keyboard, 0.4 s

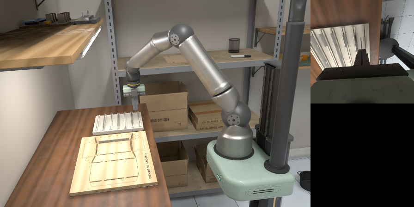R -131 537 1333, 0 100 0, 99 0 11, 1. Base. Camera 1515, -2 36 93, 100 5 0

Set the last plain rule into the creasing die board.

> a40 r2 s80 x1
